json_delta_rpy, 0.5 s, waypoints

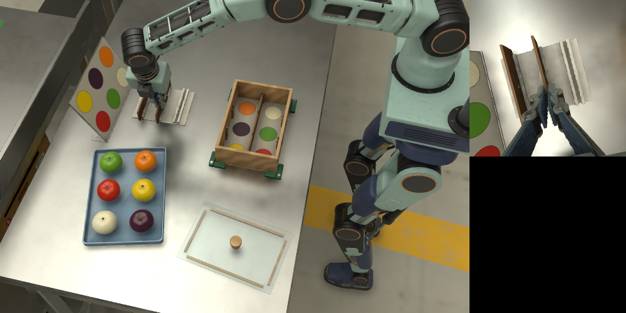R 674 136 46, 1 -25 -97, -100 -8 1, 3. Base. Camera 234 971 1174, 15 -53 -84, -96 -27 0

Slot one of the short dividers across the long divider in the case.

{"arm": {"position": {"x": -6.4, "y": 1.5, "z": 76.8}, "rotation": {"roll": 0.0, "pitch": -0.2, "yaw": 9.6}, "grip": 0.00}}
